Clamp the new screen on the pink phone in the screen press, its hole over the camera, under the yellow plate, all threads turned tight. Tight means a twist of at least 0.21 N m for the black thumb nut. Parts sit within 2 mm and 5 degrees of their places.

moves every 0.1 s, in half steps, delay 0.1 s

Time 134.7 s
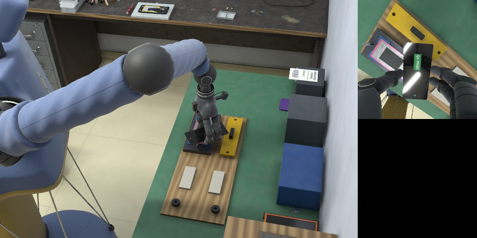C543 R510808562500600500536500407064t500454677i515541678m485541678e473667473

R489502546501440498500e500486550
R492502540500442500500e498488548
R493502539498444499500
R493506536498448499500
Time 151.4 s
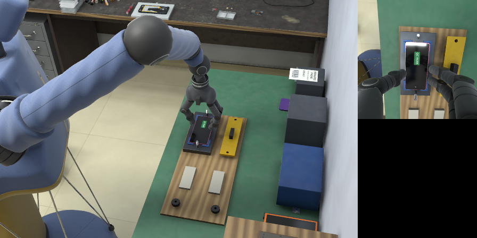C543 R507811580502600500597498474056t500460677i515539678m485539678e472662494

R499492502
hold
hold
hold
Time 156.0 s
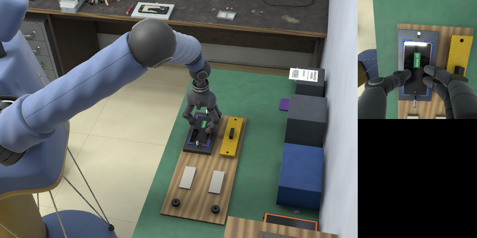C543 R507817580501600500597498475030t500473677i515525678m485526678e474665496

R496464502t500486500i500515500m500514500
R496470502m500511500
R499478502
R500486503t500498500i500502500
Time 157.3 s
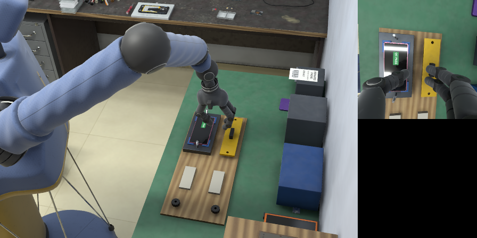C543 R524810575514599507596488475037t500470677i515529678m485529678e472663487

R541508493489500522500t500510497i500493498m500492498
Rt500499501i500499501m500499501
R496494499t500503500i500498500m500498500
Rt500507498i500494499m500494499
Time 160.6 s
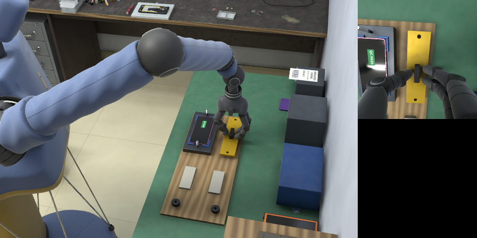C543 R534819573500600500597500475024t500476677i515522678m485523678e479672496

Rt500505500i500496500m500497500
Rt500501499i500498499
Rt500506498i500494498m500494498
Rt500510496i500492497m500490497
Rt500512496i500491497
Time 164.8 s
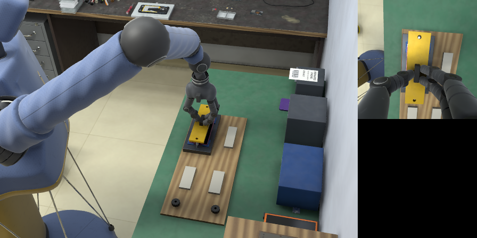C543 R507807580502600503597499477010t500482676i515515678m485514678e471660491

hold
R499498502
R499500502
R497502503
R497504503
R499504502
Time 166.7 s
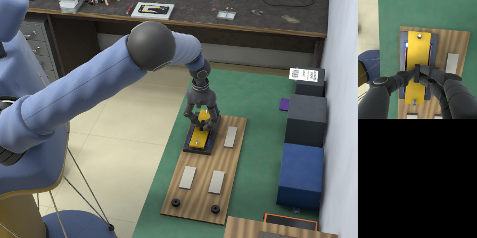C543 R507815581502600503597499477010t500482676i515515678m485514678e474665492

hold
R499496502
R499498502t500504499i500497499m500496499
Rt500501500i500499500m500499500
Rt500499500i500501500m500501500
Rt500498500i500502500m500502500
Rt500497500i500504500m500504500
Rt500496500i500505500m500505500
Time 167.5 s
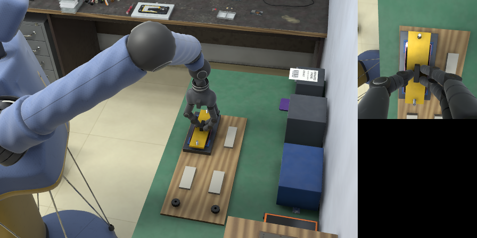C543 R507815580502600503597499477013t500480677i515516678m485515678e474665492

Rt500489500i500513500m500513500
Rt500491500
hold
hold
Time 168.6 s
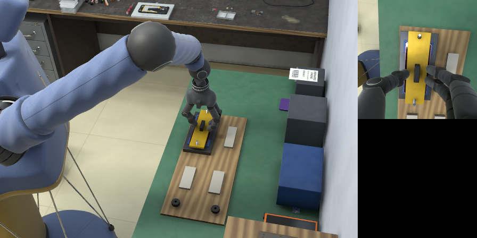C543 R507815580502600503597499477037t500469677i515530678m485529678e474665492

R499472502e488484495
R499462502
R496460502
R499464502
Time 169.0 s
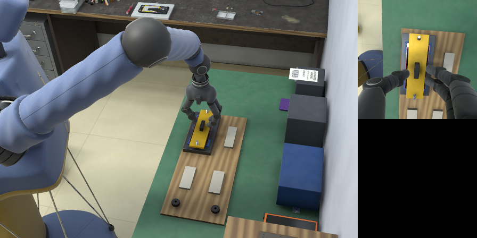C543 R507809580502600503597499477037t500469677i515530678m485529678e472662491

R499478502
hold
hold
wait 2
R497498485501502496500
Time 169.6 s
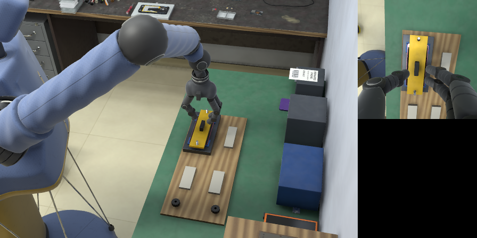C543 R507805580502600503597499477037t500469677i515530678m485529678e470659491

R498498469504506493500
R498496459508508488500
R499496455510508482500
R499498446511510475500
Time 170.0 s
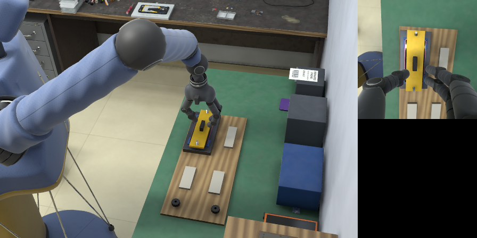C543 R507805575507600505596495473037t500469677i515530678m485529678e468659483

R497500439513512469500
R497500429516514463500e488524390
R498502422517516459500e501560367
R500504413516516456500e502574368
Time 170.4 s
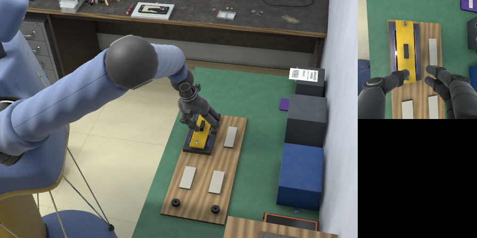C543 R508805562529595513590477464038t500469677i515530678m485529678e465659464

R501504409515518458500e494564387
R500504405511520465500e493576389
R501504401505520475500e493602379
R505508396500520494500e477584386
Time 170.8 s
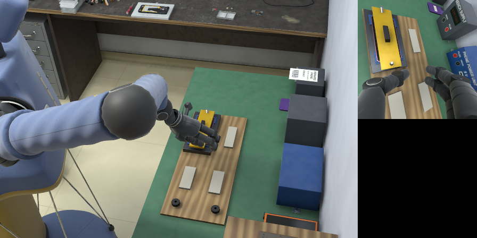C543 R509806545554582518577459451038t500469677i515530678m485529678e464674438

R507508396497520510500e460546405
R511506401495520527500e455546411
R512506405492518540500e460544424
R513510411493518549500
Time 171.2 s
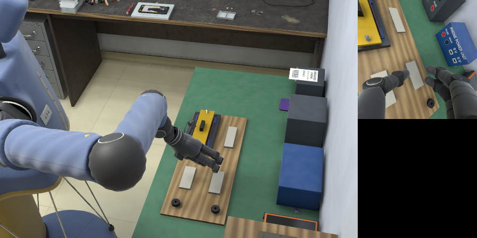C543 R511808520555583509570461440038t500469677i515530678m485529678e457687416

R511510420493516552500
R510512430495514549500
R508512438498512543500
R506514447500512534500e503512497
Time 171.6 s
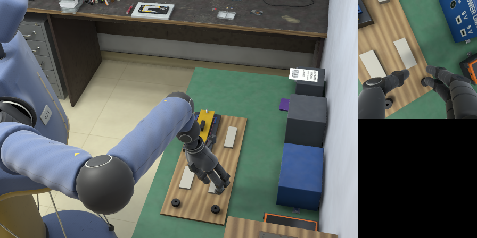C543 R513811502523597501572484433038t500469677i515530678m485529678e452691408

R505514454499510526500
R504516464499508517500
R502518473500506513500
R499512483499504507500
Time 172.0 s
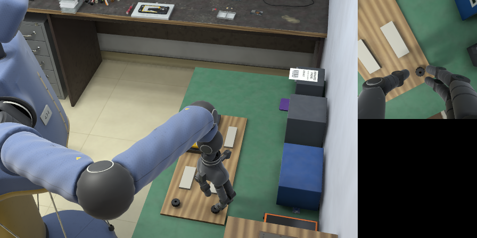C543 R514815491503600501569498427038t500469677i515530678m485529678e452694406

R498504493
hold
hold
R499506504498504499500
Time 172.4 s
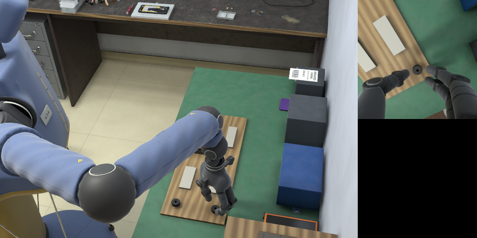C543 R514817489500600501567501426038t500469677i515530678m485529678e452695406

R499514504497508500500
R496520505499510502500
R496520505500508500500
R497518503498506499500
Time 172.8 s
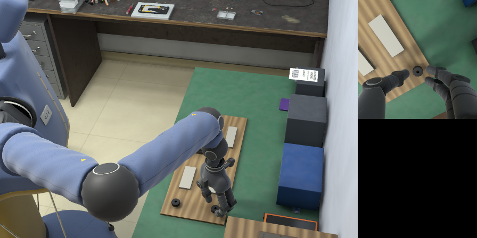C543 R514820489500600500564500423038t500469677i515530678m485529678e454697407

R497514503
R497510503
R499508502
hold
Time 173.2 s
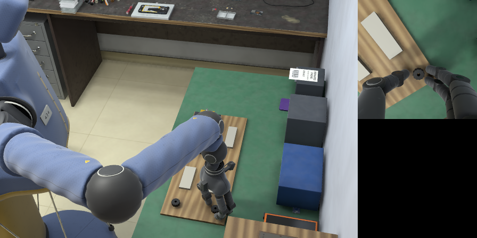C543 R513824490500600499562499421038t500469677i515530678m485529678e455699408

hold
R499498502t500504500i500495500m500495500
R499496502t500512500i500488500m500488500
Ri500488500m500488500
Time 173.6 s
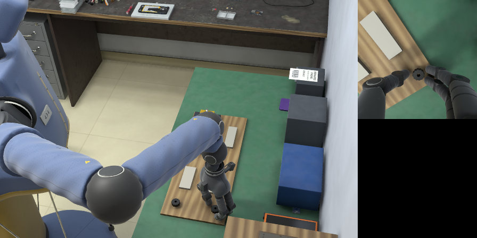C543 R514824490500600499562499421035t500470677i515528678m485527678e455699408

Rt500504499i500497499m500497499
Rt500507497i500495498m500495498
Rt500510496i500494497m500493497
hold
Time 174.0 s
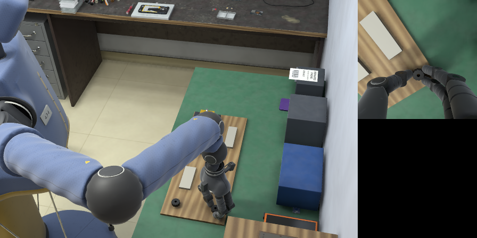C543 R514824490500600499562499421021t500477676i515521678m485521678e455699408

Rm500492497
R499494502i500493498
R499490502
R497482503e494492498
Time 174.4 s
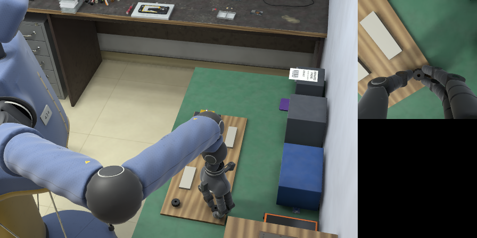C543 R514824490500600499562499421018t500479676i515520677m485520677e455699408

R496476502e493486499
R497468503
R499464502
R499468502
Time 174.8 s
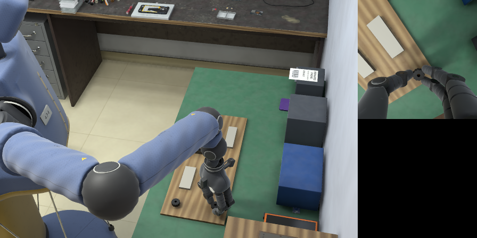C543 R513819490500600499562499421018t500479676i515520677m485520677e454696408

R499476502
hold
R499494502
hold
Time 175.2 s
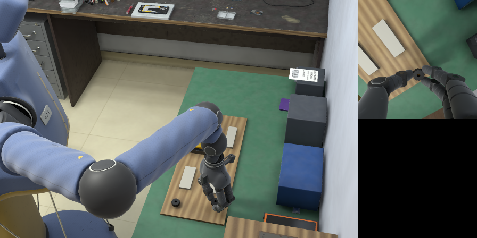C543 R514815490500600499562499421018t500479676i515520677m485520677e453694407

hold
R494490519500494500500
R490484539500488500500
R487480555500482500500
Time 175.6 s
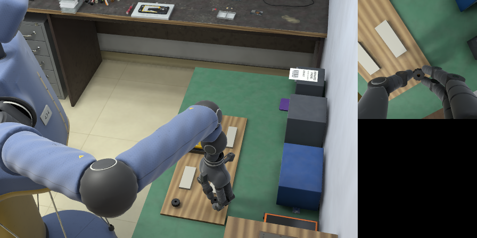C543 R513815491500600499563499422018t500479676i515520677m485520677e453693408

R487482565500480500500e523484535
R485484579500476500500e531480547
R482484592500470500500e537480558
R479486605500466500500e542482568
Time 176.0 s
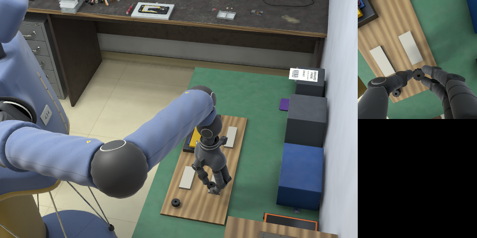C543 R510811507500600499576499435018t500479676i515520677m485520677e458689417

R475488615502464501500e544484577
R477490620502464501500e545484583
R477490620501464498500e544486587
R477494610501466498500e539490583
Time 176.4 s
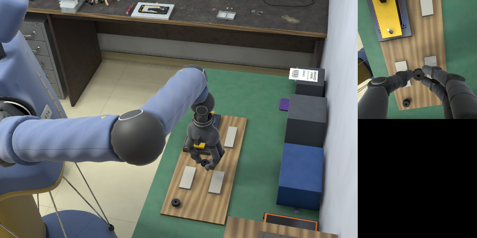C543 R506809531500600499590500457018t500479676i515520677m485520677e468684434

R480494601502468501500e533492575
R483496585502472501500
R486496572502478501500
R488498558501482498500
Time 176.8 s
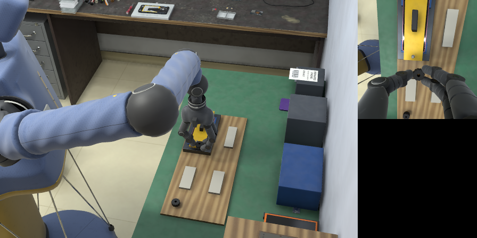C543 R502809551500600499598500478018t500479676i515520677m485520677e475681452

R489498546501486498500
R492496528
R497496510502498501500
hold
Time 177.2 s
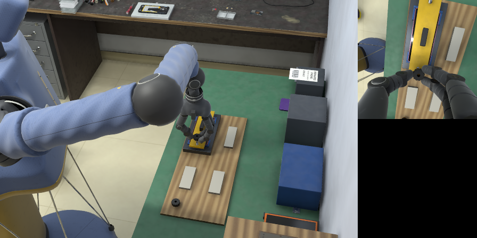C543 R501809559500600500599500486018t500479676i515520677m485520677e478681461

hold
R497502503501488498500e498494506
R498506506500478497500e494480516
R498506506498482499500
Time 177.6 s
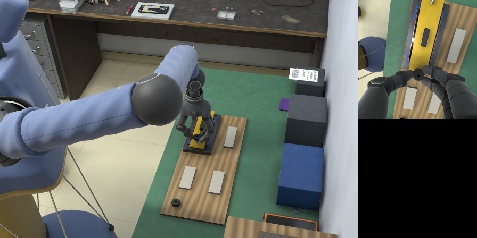C543 R501810559500600500600500492018t500479676i515520677m485520677e477680461

R497506503500494500500
R497506500
R498506499
R497506500
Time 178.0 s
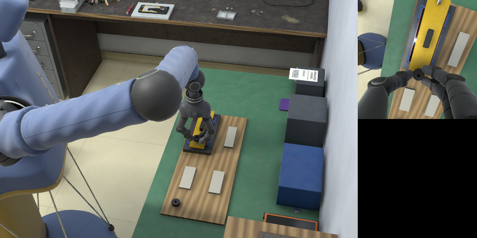C543 R501811559500600500600500497018t500479676i515520677m485520677e477679462

R497506503
R497504503
hold
hold
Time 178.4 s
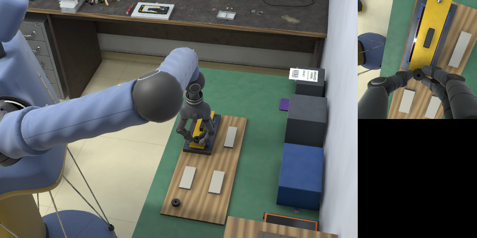C543 R501813559500600500600500497018t500479676i515520677m485520677e478680463

hold
R499502502
R499508502
R499510502
R499506502e502502504
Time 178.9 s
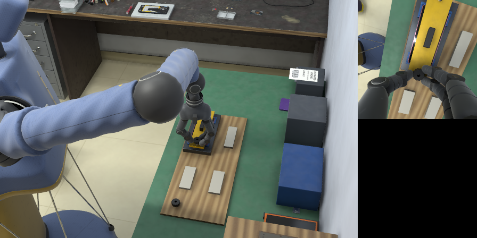C543 R501814559500600500600500497018t500479676i515520677m485520677e478680463

hold
R499500502m500494499
hold
hold
R499500502500540500500t500510496i500493498m500493498
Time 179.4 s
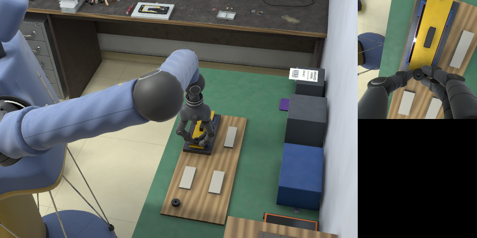C543 R501815559500600500600500497018t500479676i515519677m485519677e478680463

R500500503500582500500t500511496
R500500503500600500500
R500500503500602500500e509526492
R500500503500602500500
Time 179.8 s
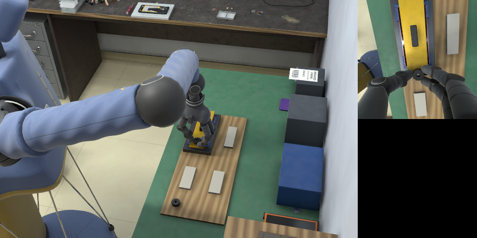C543 R501815560501600500588500452018t500479676i515519677m485519677e480684462

R500500503500604500500
R502500501502602501500e510528488
R502500501502602501500
R502500501500604500500
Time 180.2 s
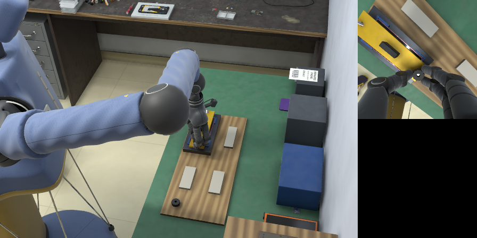C543 R501815560500600500532500405018t500479676i515519677m485519677e481689460

R502500501500604500500e508526491
R502500501500602500500
R501500498500602500500
R501500498500602500500e506526490
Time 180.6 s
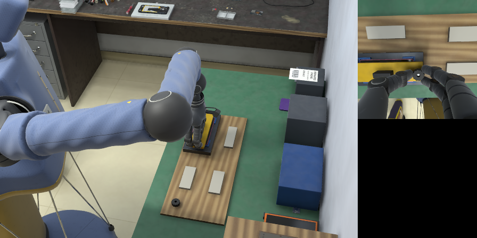C543 R502815560500600500459500409018t500479676i515519677m485519677e483693459

R501500498500602500500
R501500498500602500500
R501500498500600500500e505520488
R500500497500598500500
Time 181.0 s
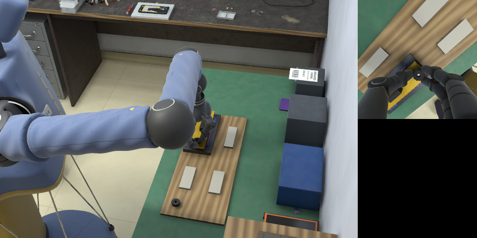C543 R502815560500600500408500461018t500479676i515519677m485519678e484698457

R498500499501598498500
R498500499501598498500
R498500499500598500500e505522491
R498500499500598500500
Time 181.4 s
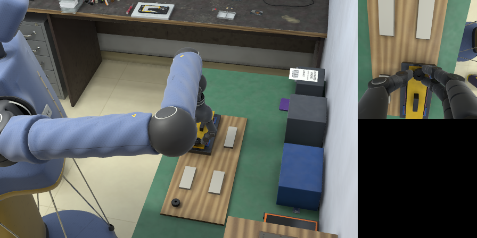C543 R502815559501600500405501530018t500480676i515520678m485520678e485702455

R497500500500596500500e498496499
R497500500500594500500e494480500
R497498500500594500500e497490500
R497500500502596501500
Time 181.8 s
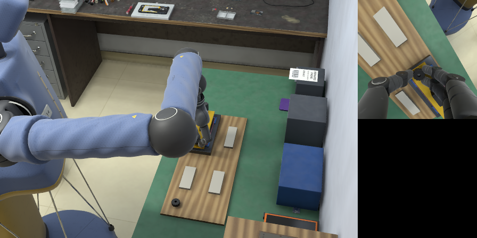C543 R502815559501600500440500580018t500480676i515520678m485520678e485702455

R497500500502596501500e504520493
R497500500500596500500
R497500503500594500500e496486505
R497500503500596500500e495478506
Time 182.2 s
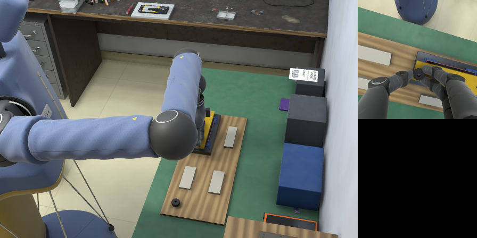C543 R501815558500600500513500599018t500480676i515520678m485520678e485704454

R497498503500596500500
R499500502500598500500e505520497
R499500502502598501500
R499498502500576500500e502512494
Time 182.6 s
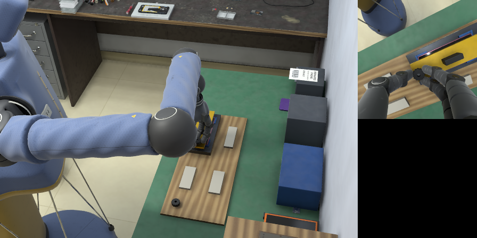C543 R501815559501600500574500567017t500480676i515520678m485519678e485703455

R499500502500538500500
hold
R500498500500502500500
hold
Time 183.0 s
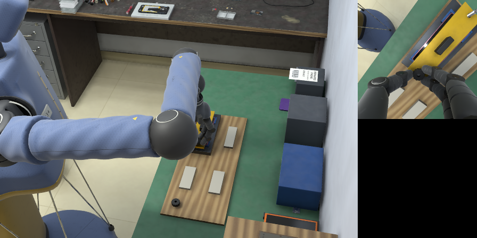C543 R501815559500600500592500538017t500479676i515520678m485519677e486704455

Rt500505498i500496499m500496499
R499498502498498499500t500501500i500499500m500500501e497488503
R500498500498490499500t500499500i500502500m500502500e495478503
R500496500500480500500t500498500i500503500m500503500
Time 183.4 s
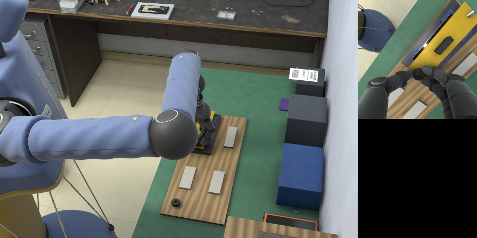C543 R501815559501600500592499538019t500478676i515520678m485519678e485703455

R502498501500458500500t500497500i500504500m500504500
R502498501498428499500
R500496503498408499500t500498500e496482505
R497496503498402499500
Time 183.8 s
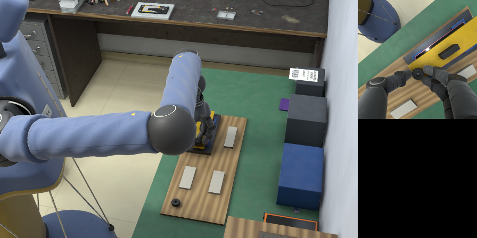C543 R501815559501600500576500565025t500475676i515523678m485523678e485700456

R497496503500402500500t500499500i500501500m500502500e495484503
R499498502500402500500t500499500
R502496501498402499500t500499500i500501500e493480505
R499498502498402499500t500499500m500501500
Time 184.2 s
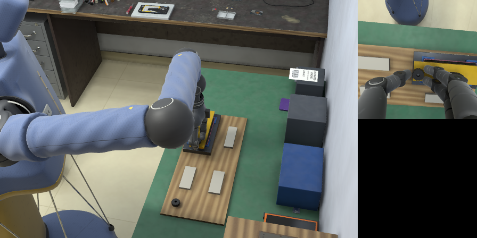C543 R501815559500600500514500599028t500474676i515525678m485524678e483696457

R497498503498402499500e495482506
R499498504500400500500
R499496502498400499500e494480508
R499498502498402499500
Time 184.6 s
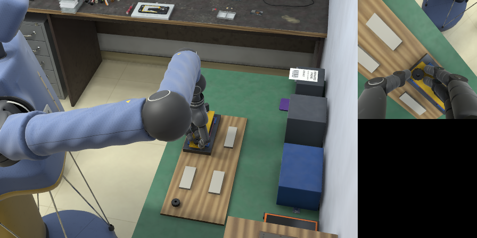C543 R502815559500600500444500583029t500473676i515525678m485525678e482691459

R497498503498402499500e494480508
R499498502500402500500
R499496504500400500500e494478508
R499498502498402499500
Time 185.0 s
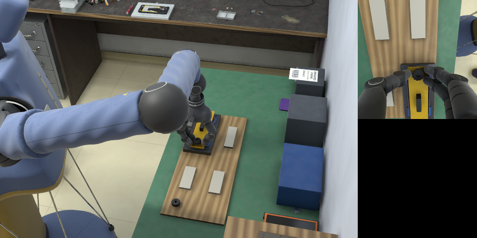C543 R502815559500600500403500524029t500473676i515525678m485525678e480686461

R497496503498402499500
R496498502498402499500e492480509
R497498503500400500500
R497498503500400500500e491478511
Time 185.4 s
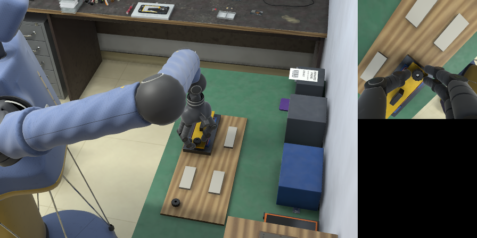C543 R502815559500600500411500454029t500473676i515525678m485525678e479681463

R497498503500402500500
R496496502498402499500
R497496503500402497500e490476512
R496498502500402500500
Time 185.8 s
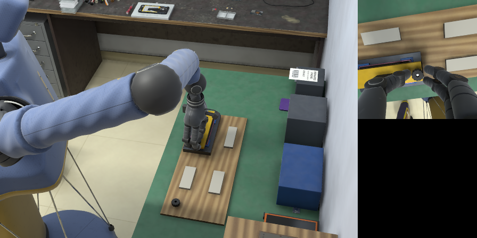C543 R501815559500600500465500406029t500473676i515525678m485525678e477676466

R496498502500400500500
R497498500500402500500e490478512
R497498500500402500500
R497496500498400499500
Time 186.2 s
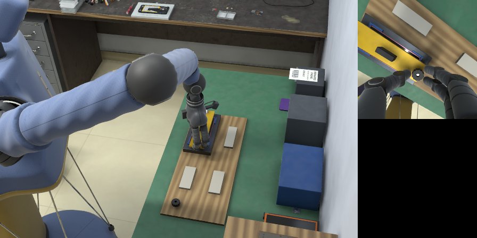C543 R501815559500600500536500407029t500473676i515525678m485525678e474671469

R497496500498400499500e489478517
R496498502500402500500
R497498500500402500500e489478517
R499498502500408500500
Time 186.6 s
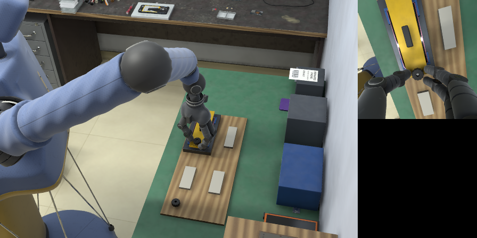C543 R501815559500600500589500455029t500473676i515525678m485525678e472665473

R499496502500442500500
hold
R499498502501498498500
hold
